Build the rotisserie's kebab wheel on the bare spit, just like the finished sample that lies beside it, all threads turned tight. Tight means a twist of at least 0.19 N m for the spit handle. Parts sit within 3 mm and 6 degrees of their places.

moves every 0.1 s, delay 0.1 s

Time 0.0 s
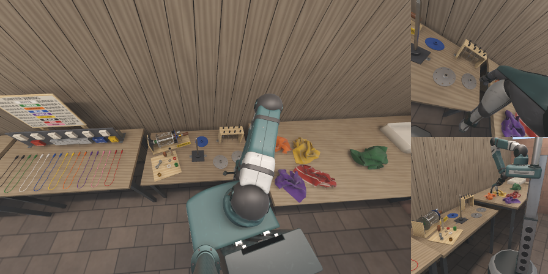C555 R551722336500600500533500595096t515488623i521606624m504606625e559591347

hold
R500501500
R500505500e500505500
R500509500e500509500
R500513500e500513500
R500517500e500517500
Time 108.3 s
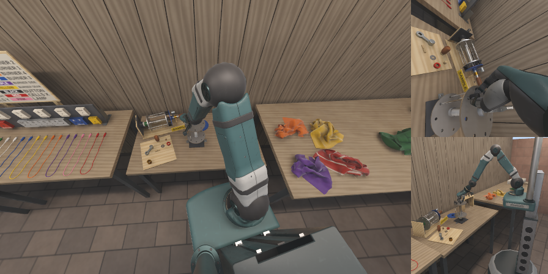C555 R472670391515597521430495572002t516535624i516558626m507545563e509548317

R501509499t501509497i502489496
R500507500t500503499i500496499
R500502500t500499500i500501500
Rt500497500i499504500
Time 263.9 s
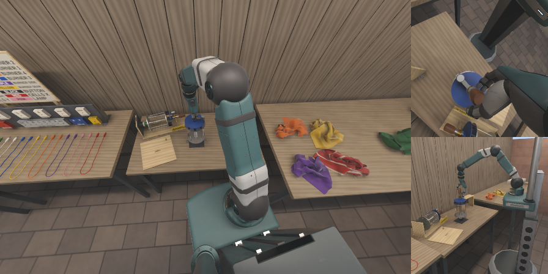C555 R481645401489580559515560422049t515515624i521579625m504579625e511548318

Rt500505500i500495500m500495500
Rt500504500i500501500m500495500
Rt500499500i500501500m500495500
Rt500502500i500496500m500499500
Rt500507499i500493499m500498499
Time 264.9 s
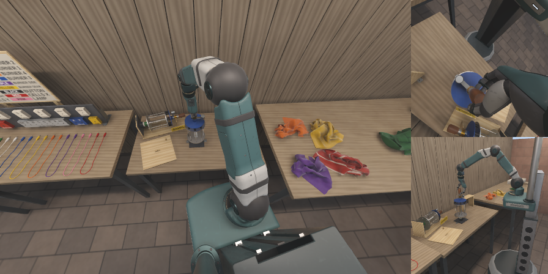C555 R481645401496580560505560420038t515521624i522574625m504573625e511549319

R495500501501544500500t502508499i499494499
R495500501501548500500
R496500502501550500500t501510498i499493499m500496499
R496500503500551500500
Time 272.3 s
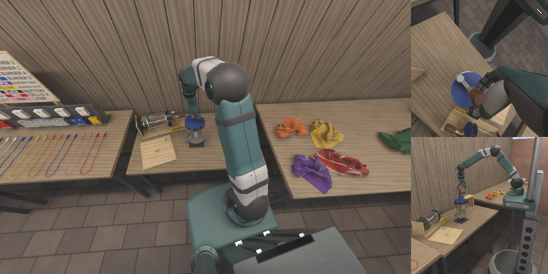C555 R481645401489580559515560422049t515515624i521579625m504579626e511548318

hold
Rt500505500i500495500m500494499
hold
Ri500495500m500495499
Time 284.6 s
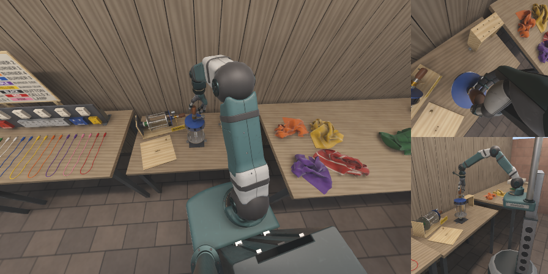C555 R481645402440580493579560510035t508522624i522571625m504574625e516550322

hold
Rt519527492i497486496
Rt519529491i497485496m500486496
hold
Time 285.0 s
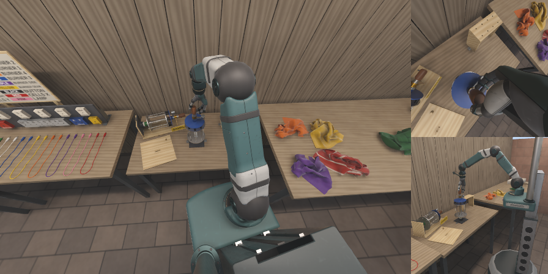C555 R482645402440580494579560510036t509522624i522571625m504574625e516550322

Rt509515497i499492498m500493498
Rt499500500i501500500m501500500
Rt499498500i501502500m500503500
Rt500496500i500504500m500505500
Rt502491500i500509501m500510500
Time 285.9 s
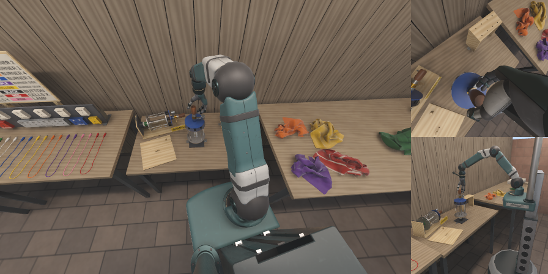C555 R482645402440580494579560509056t512511624i522581626m504582626e515550322

R500485500t501501500
R501476499500499500500t501489500i500512500m500512500
R502471496501498500500t501486500i500515500m500514500
R504471491503495501500
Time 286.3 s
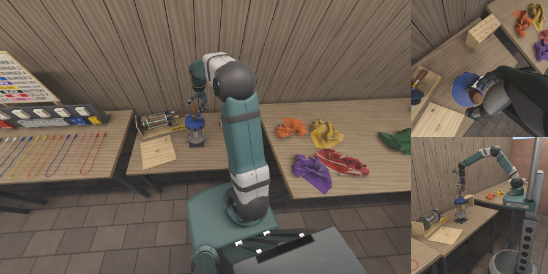C555 R482639402440580493579560509060t514510625i521584626m504584626e516548320

R507477483506490502500
R509483477509487502500
R509487476509487502500
R509489476509487501500
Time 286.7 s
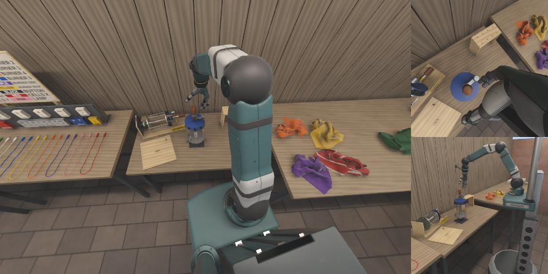C555 R484629395439579493576560525083t515498625i521596626m504595626e520540309

R510490476509486500500
R510490475510486500500
R509490476510487500500
R508492478509489499500
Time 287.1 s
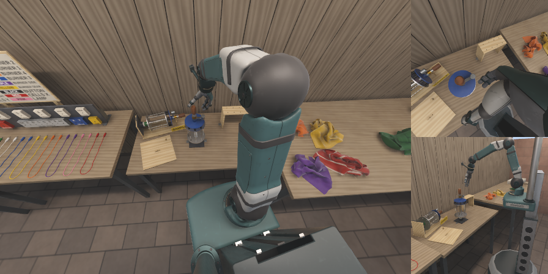C555 R488625386440580492569556546083t515498625i521596626m504596626e526534293

R506494482507491499500
R504495489504494499500
R502498496501497499500
hold
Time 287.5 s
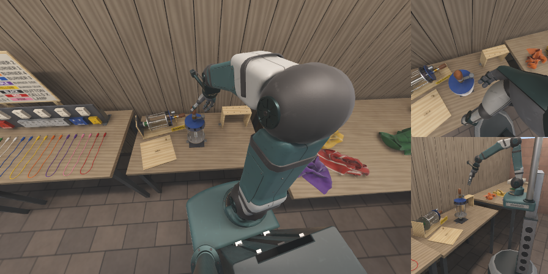C555 R491621377442581493561548563083t515498625i521596626m504596626e529531282

R500500500500500500500
hold
hold
hold
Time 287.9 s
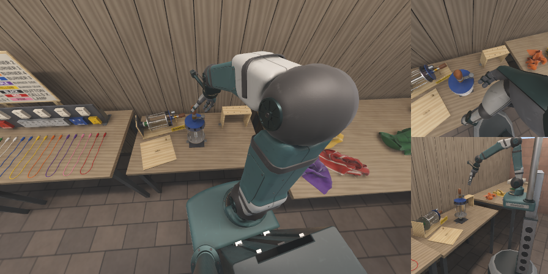C555 R491621376443582493560548564083t515498625i521596626m504596626e529531281

R500500501
hold
hold
hold
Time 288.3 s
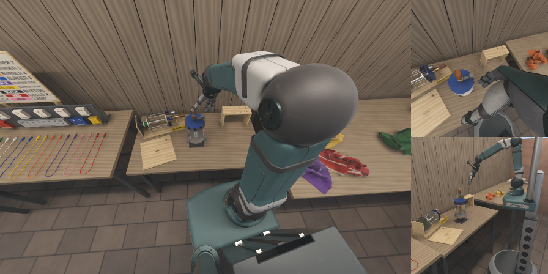C555 R491621377443582493560548564083t515498625i521596626m504596626e529531281

hold
hold
hold
hold
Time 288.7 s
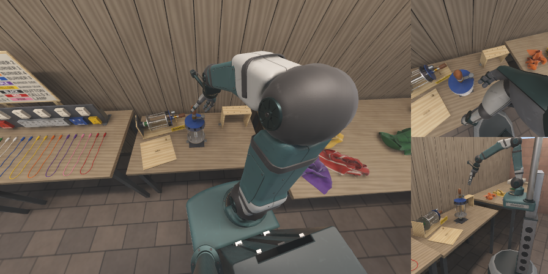C555 R491621377443582493560548564083t515498625i521596626m504596626e529531281

hold
hold
hold
hold
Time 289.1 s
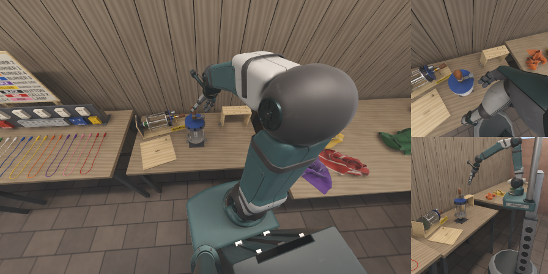C555 R491621377443582493560548564083t515498625i521596626m504596626e529531281

done
